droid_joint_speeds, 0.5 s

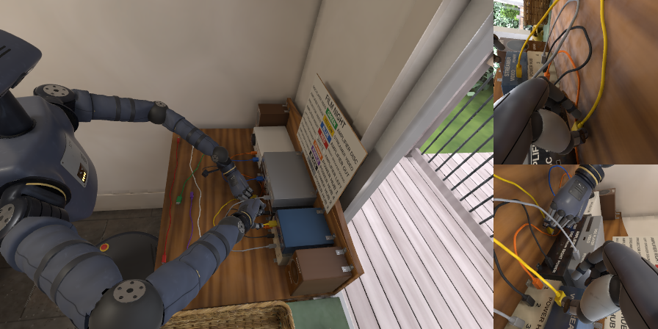R joints 117 53 -143 104 54 -5 -5, 613 -245 140, 64 -13 -76, 24 97 4, 16, tips 15 25 124, 15 69 126, 7 44 74, -10 40 66, -22 39 60. L joints 67 14 -90 65 89 -25 -73, 650 -70 13, 62 -14 -77, 20 98 -2, 7, tips 14 -31 125, 15 -63 126, 7 -43 74, -10 -40 66, -21 -39 60. Torso joints 679. Base. Camera 362 -593 870, 30 60 -74, 93 -36 9

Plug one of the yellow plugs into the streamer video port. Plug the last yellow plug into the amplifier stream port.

[0.00, 0.00, 0.00, 0.00, 0.00, 0.00, 0.00, 0.83, 0.000, 0.000, 0.000, 0.000, 0.000, 0.000, 0.000, 0.000, 0.000, 0.000, 0.000, 0.000, 0.000, 0.000, 0.000, 0.00, 0.00, 0.00, 0.00, 0.00, 0.00, 0.00, 1.00, 0.000, -0.019, 0.001, 0.002, 0.019, 0.000, 0.000, 0.000, 0.000, 0.000, 0.000, 0.000, 0.000, 0.000, 0.000, 0.000, 0.000, 0.000, 0.000]
